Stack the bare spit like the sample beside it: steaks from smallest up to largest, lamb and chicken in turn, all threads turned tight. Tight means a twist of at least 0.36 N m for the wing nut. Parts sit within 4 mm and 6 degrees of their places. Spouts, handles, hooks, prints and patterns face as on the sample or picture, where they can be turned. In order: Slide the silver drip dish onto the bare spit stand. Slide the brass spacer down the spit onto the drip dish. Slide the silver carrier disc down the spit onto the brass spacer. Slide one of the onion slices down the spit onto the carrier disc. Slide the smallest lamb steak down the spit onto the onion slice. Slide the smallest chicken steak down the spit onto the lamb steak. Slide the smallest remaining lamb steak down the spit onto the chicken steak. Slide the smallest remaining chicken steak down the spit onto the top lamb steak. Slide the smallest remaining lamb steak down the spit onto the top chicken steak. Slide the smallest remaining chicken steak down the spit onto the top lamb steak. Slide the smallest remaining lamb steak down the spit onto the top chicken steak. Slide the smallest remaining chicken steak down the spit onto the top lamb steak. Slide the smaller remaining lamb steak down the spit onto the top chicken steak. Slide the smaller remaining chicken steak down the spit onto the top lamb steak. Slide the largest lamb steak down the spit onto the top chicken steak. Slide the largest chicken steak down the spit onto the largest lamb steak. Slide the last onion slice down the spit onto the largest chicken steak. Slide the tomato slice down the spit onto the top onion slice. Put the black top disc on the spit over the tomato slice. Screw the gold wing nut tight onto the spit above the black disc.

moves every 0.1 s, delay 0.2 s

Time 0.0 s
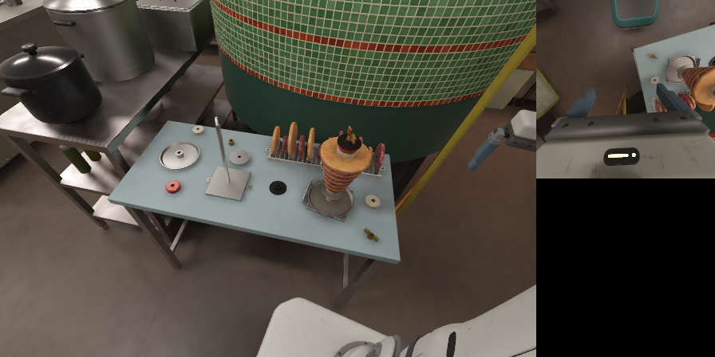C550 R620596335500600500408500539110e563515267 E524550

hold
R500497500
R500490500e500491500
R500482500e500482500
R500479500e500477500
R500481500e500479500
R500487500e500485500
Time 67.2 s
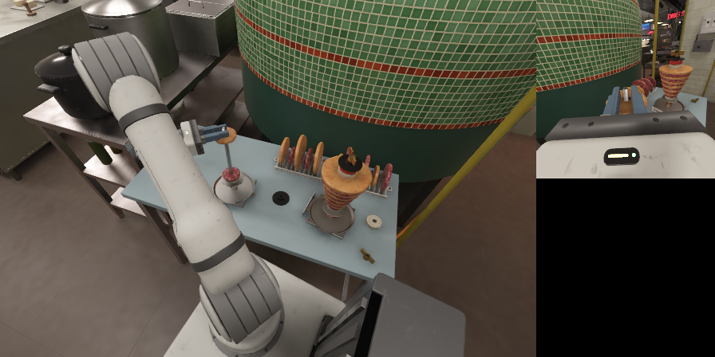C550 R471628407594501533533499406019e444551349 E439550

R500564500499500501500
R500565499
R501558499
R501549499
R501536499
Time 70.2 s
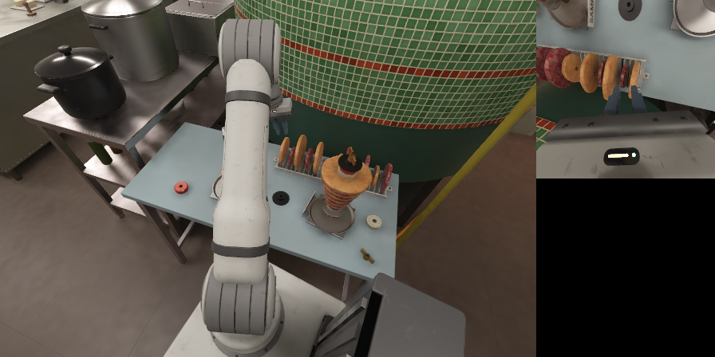C550 R521657437518598506405516528019e500547359 E439550

hold
hold
hold
R502511501500500501500
R505521501501500503500
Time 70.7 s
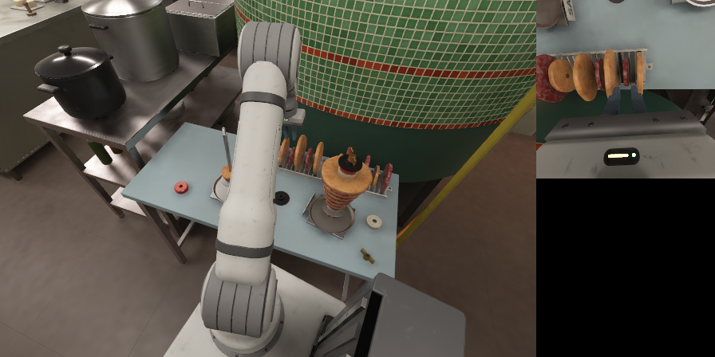C550 R523661438515598509406512532019e503548360 E439550

R506531503
R505534503
R504535503
R504531503
R504523502
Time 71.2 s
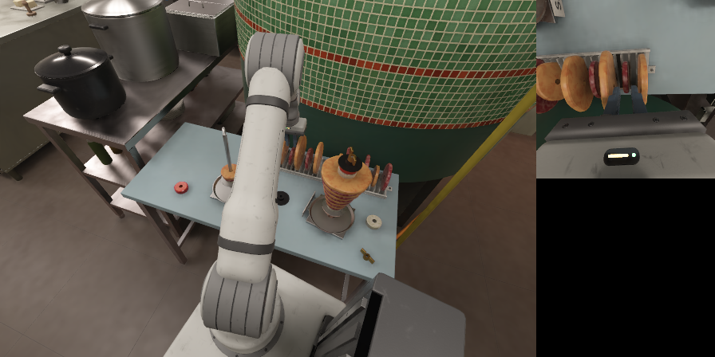C550 R525674439513599510406509532019e506556366 E439550

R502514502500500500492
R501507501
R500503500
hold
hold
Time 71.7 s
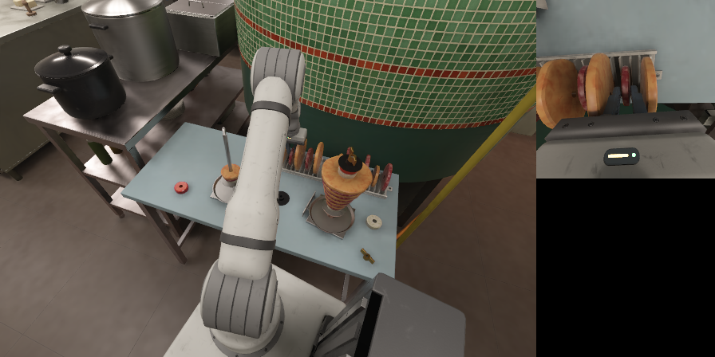C550 R527683440513599510406509532014e507562369 E439550

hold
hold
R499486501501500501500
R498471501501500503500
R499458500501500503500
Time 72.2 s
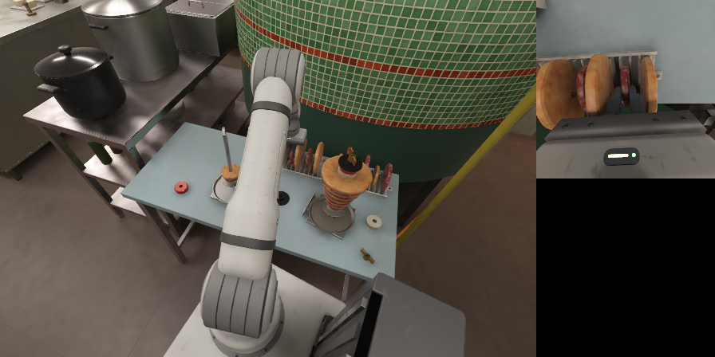C550 R527683440512599510406509532013e507560368 E439550

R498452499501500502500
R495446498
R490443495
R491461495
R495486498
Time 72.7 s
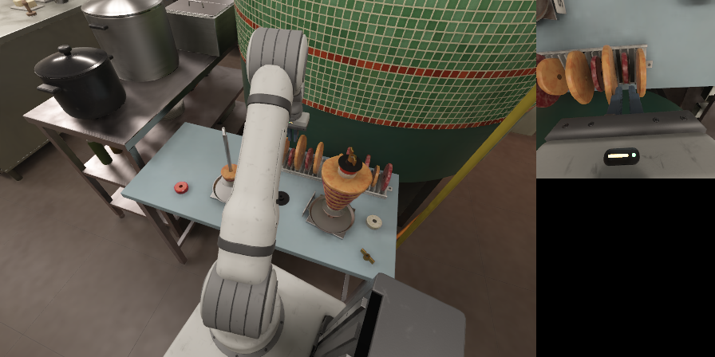C550 R525659440509599512405505532011e505546358 E439550

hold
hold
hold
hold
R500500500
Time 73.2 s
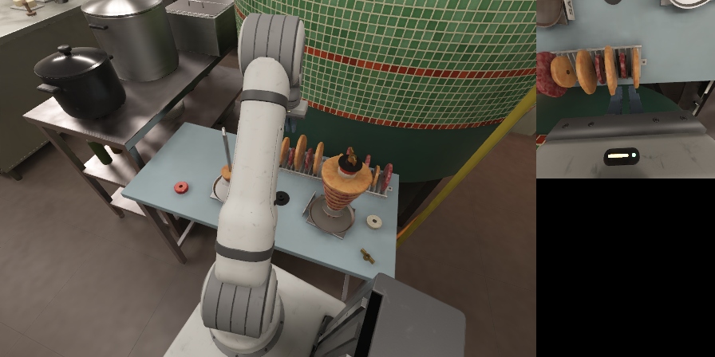C550 R523652439509599512405505532011e504544356 E439550

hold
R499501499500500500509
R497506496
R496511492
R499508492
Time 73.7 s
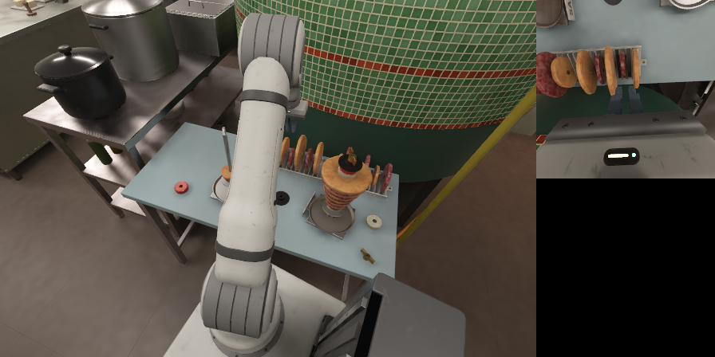C550 R522653438509599512405505532012e503544356 E439550

R503505496
R505509499499500499500
R504514501
R502510502
hold
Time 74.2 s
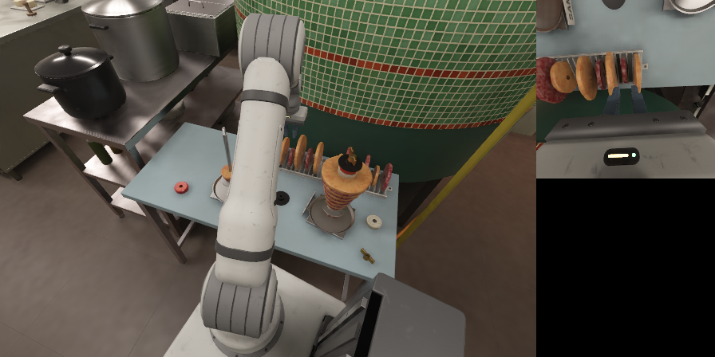C550 R523658436510599511405506532020e504545357 E439550

R500500500
hold
hold
hold
R500509500499500498500
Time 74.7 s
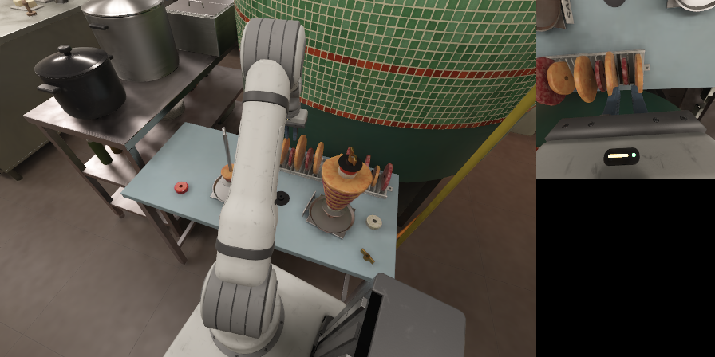C550 R523659437510599511405506532020e504546358 E439550

R501520500499500496500
R503531502499500496500
R505537503
R506538504
R506534504
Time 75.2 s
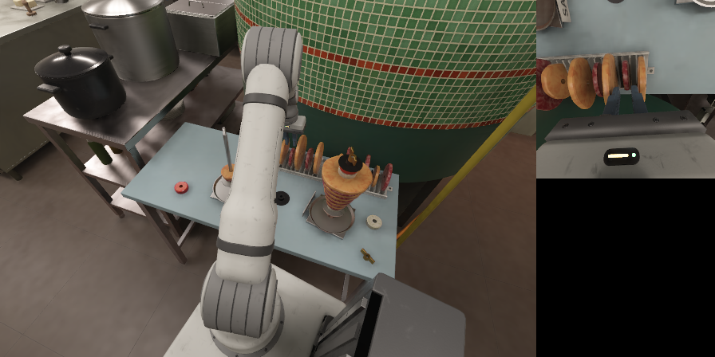C550 R525673438514599509406511532020e504553364 E439550

R504525502
R502516501500500500491
R501508500
hold
R500501500
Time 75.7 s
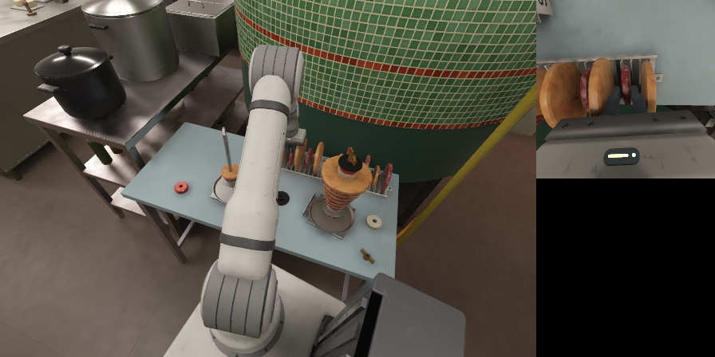C550 R526683439514599509406511532014e506560369 E439550

hold
hold
hold
hold
R499488501501500502500
R498474501502500503500
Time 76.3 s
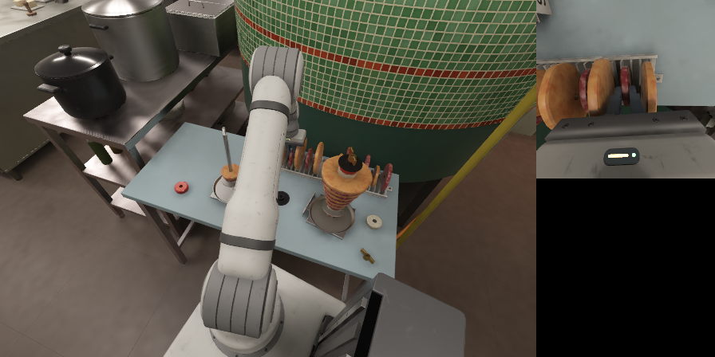C550 R526683439514599509406511532013e506561369 E439550

R498461501502500503500
R498454500501500503500
R499449501
R500446500
R499444499
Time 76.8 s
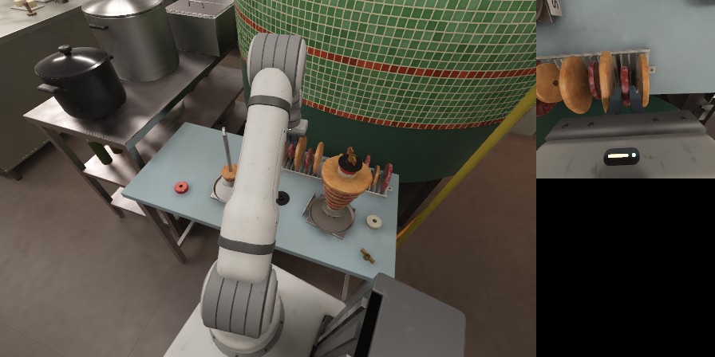C550 R525666439510599512405506532013e506549360 E439550

R495445497
R481451490499499498500
R467457482497497494500
R459463475493492483500
R459467472490487472500
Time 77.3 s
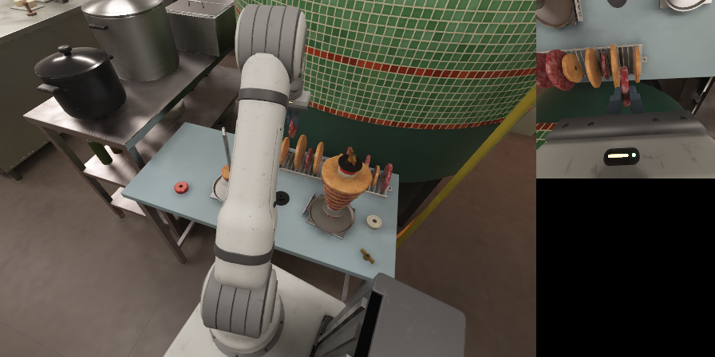C550 R520638436511599511405508531013e499536348 E439550

R459469471491484465500
R458470472493483462500
R457472472496483461500
R455474474498482461500
R453478474501482461500
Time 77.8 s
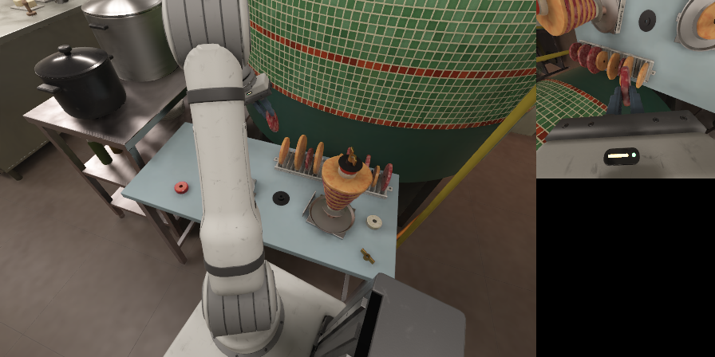C550 R499621421561579508421561504013e477529337 E439550

R450482474504481462500
R449492474508481463500
R451501476510481465500
R461510481508486474500
R474514488505492485500
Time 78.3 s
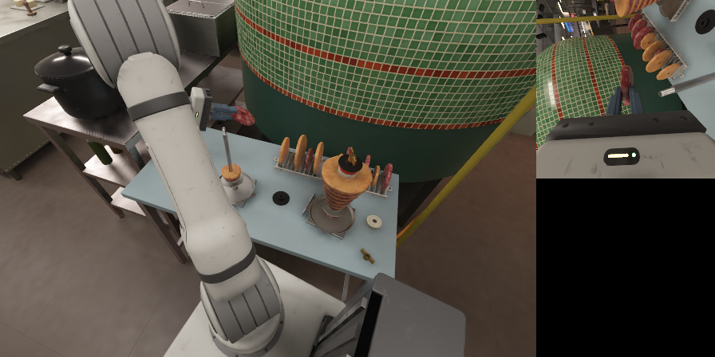C550 R473612407590521539480598494013e454533334 E439550

R489511494502497493500
R498505498501499498500
hold
hold
hold
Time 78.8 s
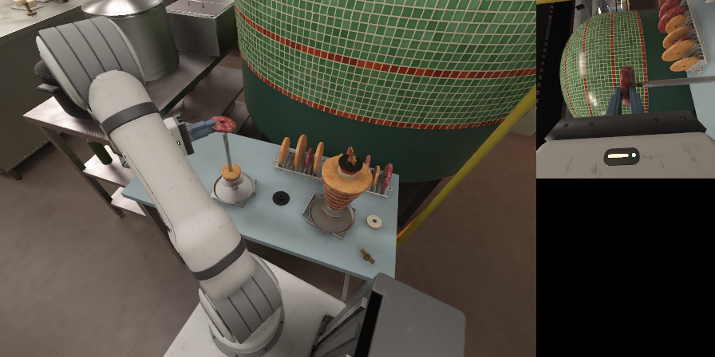C550 R463617402587500550501600500013e446539336 E439550

hold
R500506500
R500513500
R499518500
R500519500
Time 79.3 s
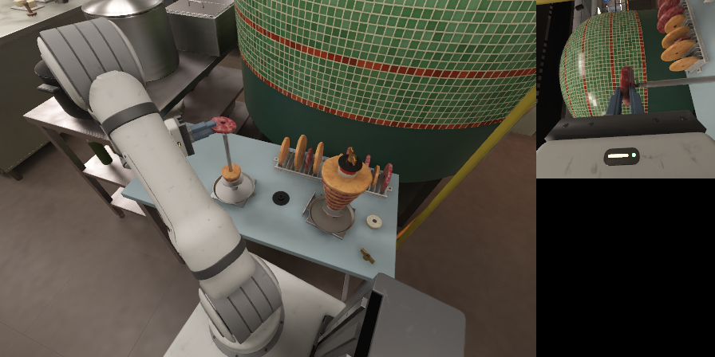C550 R463620402587500549500600500013e445541337 E439550

R500519499
R500519500499500500509
R500512500
R500505500500500500500
hold
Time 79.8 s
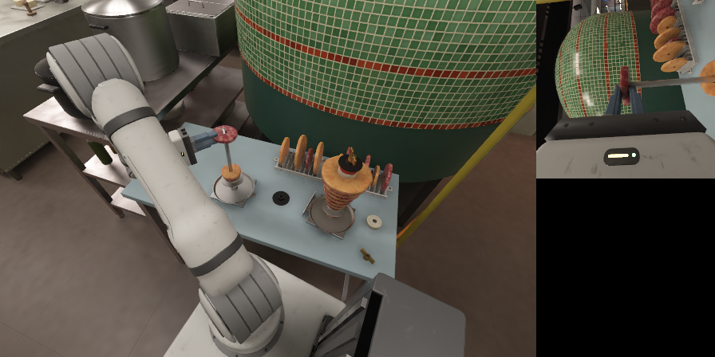C550 R463628402587500549501600499022e441547341 E439550

hold
hold
R492500495
R483498490499500499500
R480492488493501497500
